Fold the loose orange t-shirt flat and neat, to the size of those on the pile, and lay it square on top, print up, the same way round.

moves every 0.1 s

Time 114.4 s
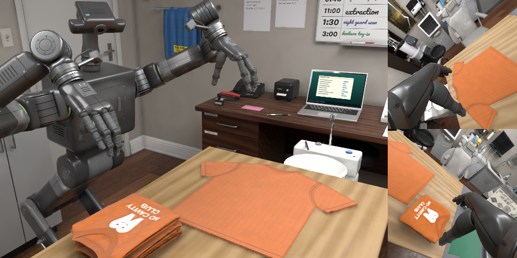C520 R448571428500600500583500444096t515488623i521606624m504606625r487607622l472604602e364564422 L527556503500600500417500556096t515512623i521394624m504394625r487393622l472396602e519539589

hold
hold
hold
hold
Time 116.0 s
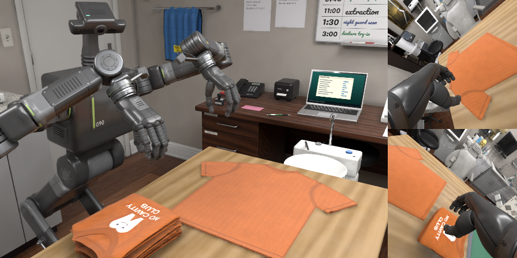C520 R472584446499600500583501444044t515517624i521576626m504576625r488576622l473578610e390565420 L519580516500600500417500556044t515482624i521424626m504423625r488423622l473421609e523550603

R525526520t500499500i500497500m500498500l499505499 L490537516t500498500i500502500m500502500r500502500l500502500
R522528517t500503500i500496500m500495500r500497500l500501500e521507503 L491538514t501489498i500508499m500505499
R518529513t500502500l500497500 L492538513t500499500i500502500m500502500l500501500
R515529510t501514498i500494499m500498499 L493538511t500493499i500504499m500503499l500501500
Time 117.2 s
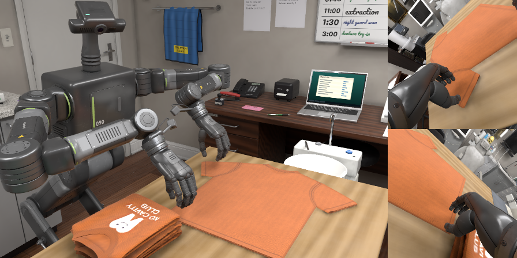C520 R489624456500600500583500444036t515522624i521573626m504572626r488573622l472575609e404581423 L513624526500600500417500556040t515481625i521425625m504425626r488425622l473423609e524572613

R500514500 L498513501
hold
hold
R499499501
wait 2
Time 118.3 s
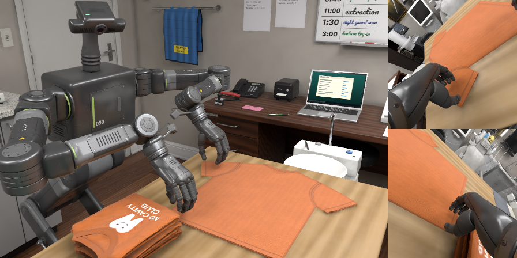C520 R489626456500600499583500444036t515522624i521573626m504572626r488573622l472575609e404583423 L512626526500600500417500556040t515481625i521425625m504425626r488425622l473423609e524574613

hold
hold
R499501501 L499501500
R498504500501500500500 L499503500500501499500
R498506500 L499505500
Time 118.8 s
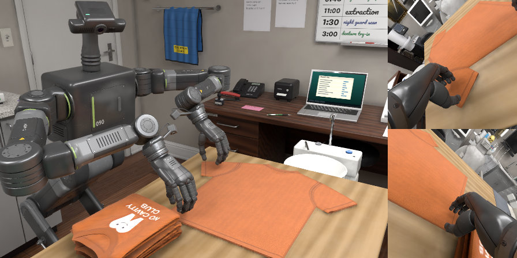C520 R489627456500600500583500444036t515522624i521573626m504572626r488573622l472575609e404583423 L513627526500600500417500556040t515481625i521425625m504425626r488425622l473423609e524574613

R499506500 L499506500
R500505501 L499505500
R500504501 L499504500
R499503501 L499504501
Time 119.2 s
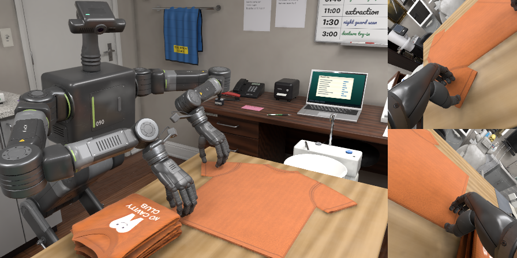C520 R489629456500600500583500444036t515522624i521573626m504572626r488573622l472575609e403584423 L513629526501600500418500557040t515481625i521425625m504425626r488425622l473423609e524575613

R499503500 L499503501
R499503500 L499503500
R499503500 L499502500
R499502500 L499503500
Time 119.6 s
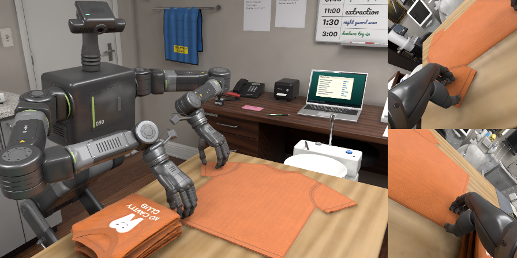C520 R489631456500600500583500444035t515522624i521572626m504572625r488573622l472575609e403585423 L513631526501600500418501557040t515481625i521426625m504426626r488425622l473423609e524576613

R499503500 L499503501
hold
L499503501500500501500t501499500m500500499
Rm500501500
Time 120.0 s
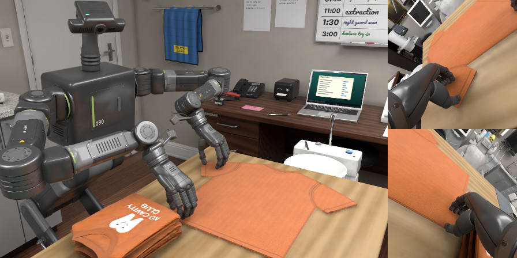C520 R489631456501600500583499444035t515521624i521572625m504572625r488573622l472575609e403585423 L513631526501600500418501557040t515481624i521426625m504426625r488425622l473423609e524576613

hold
Rt501500500
Lm500500501
Li500501501
hold
Rt500503500i500497500m500498500r500497500l500497500 Lt501497500i500502500m500502500r500503500l500502500
R500503500t500505500i500495500m500496500r500495500l500495500 L500503500t500495500i500507500m500505500r500505500l500505500
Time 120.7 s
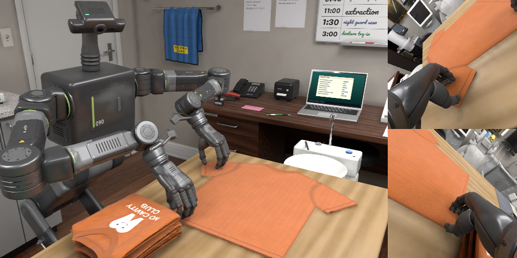C520 R489631456501600500583499444034t515522624i521571626m504571625r488572622l472573609e403585423 L513631526501600499418501557039t515480624i521426626m504426625r488427622l473424609e524576613

R501503499r500495500l500495500 L501502499t500495500r500505500
R501503499t500505500i500494500m500496500r500495500l500495500 L502502498t500495500i500506500m500505500r500505500l500505500
R501503499t500504500i500494500m500496500r500495500l500495500 L502503498t500495500i500507499m500505500r500505500l500505500
R501503499t500504500i500494500m500496501r500495500l500495500 L502503499t500495500i500507500m500505500r500505500l500505500
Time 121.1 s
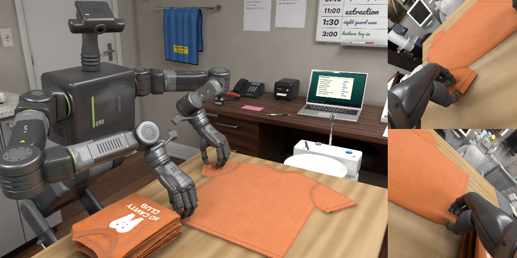C520 R490631456501600500583499444025t515527624i521567626m504567625r488566622l472568609e404585423 L514631525501600499418501557028t515476625i521433626m504432625r488432622l472430609e524576613

R502503499t500505500i500494500m500496501r500495500l501494500 L502502499t500495500i500506500m500505500r500505500l500505500
R502503499i500494500m500495500r500495500l501494500 L502502499t500494500i500506500m500505500r500505500l500505500
R502503499t500505500i500494500m500495500r500495500l500495500 L502503499t500495499i500507499m500505500r500505500l500505500
R501503499t500505500i500494500m500495500r500495500l500495500 L502503499t500495500i500507500m500505500r500505500l500505500
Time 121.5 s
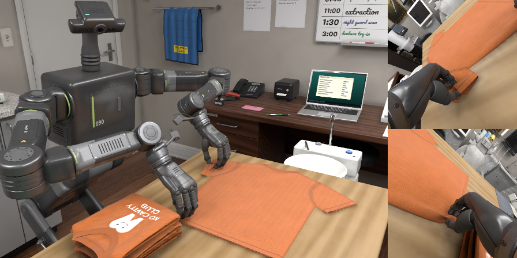C520 R491631455501600500583499444014t515532625i521560626m504561625r488560622l473561609e404585424 L515631525500600499418501557016t515470625i521440626m504438625r488438622l472436609e524576613

R501503499t500505500i500494500m500495500r500495500l500495500 L502502499t500495500i500506500m500505500r500505500l500505500
Rt500505500i500493500m500495500r500494500l500495500 L501502499i500506500m500504500r500505500l500505500
R499502500t500506500i500493499m500495500r500494500l500495500 L501503499t500495500i500507499m500505500r500505500l500505500
Rt500506499i500492498m500495500r500494500l500495500 Lt500494500i500507499m500505500r500505500l500505500
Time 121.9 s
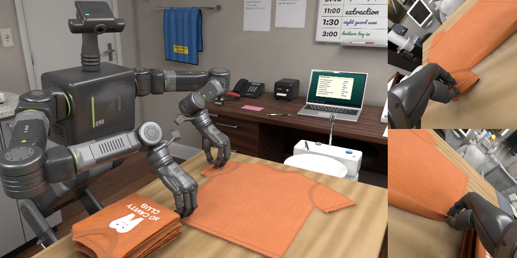C520 R492631454501600500583499444003t515536625i521554626m504555626r488553622l472555609e405585424 L516631524500600499418501557006t515466625i521447626m504444625r488445622l472442609e524576612

Rt500507499i500493498m500495500r500494500l500494500 L499502500t500494500i500506499m500505500r500505500l500506500
R498503500t500505500m500494500 Lt501493499m500505500r500506500l500506500
Rt500503499m500494499 Lt501497499i500504499m500505500r500506500l501506500
Rt501512497i499494498m500497499 Lm500505500
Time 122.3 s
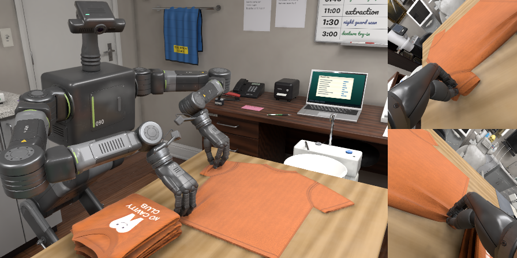C520 R492631454501600500583499444000t515536626i522551626m504551626r488547622l472549609e405585424 L516631524500600500418500557000t514464625i521450626m504450626r488452622l472450610e524576612

Rt502526489i498486494m500494496 Lt501488497i499506498m500502499
Rt504538481i497480490m501491494 L499503501t503474491i498512495m500504497
Rt505541479i497478489m501489494 Lt505462482i497519491m501507495
R499502500 Lt506460479i498522489m501509494
hold
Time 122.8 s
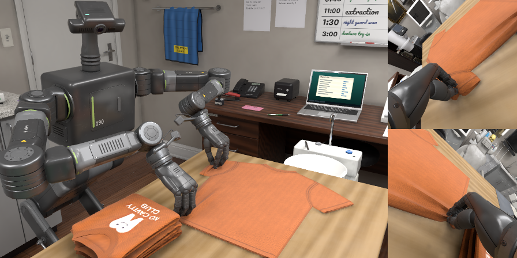C520 R491631454501600500583500444000t515539625i522551626m504550625r488547622l472549609e405585424 L516631524500600500418500557000t515462625i521449626m504450625r488453622l473451609e524576612

Li497522489
hold
R500501500500500501500 L501499500501500501500m501510495
R501498499501500503500 L503492498502500502500
R502495498502500504500 L507485495503500503500
